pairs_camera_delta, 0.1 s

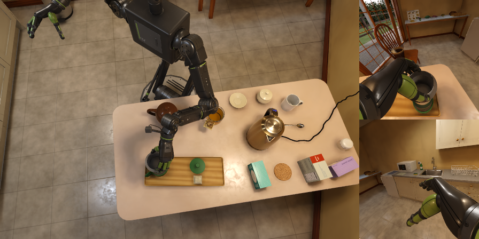R -574 -363 989, -5 95 32, -93 7 -35, 96, tips 15 -12 123, 21 106 124, 4 106 125, -13 107 122, -28 104 102. L -118 201 1103, -48 51 71, -30 -86 42, 73, tips 15 1 125, 21 -83 125, 4 -90 126, -12 -90 122, -27 -89 109. Base. Camera 1335, -1 -35 -94

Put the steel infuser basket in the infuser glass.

R: position x=+0 y=+0 z=+0 rotation rx=+0.0 ry=-0.1 rz=+0.0 | L: position x=+0 y=+2 z=+5 rotation rx=+0.1 ry=+0.0 rz=+0.0 grip=-15 thumb thumb_x=-1 thumb_y=-13 thumb_z=+1 index index_x=+0 index_y=+1 index_z=+0 middle middle_x=+0 middle_y=+8 middle_z=-1 ring ring_x=+0 ring_y=+3 ring_z=+0 little little_x=+0 little_y=-1 little_z=+0 | base forward=+0 left=+0 turn_left=+0.0
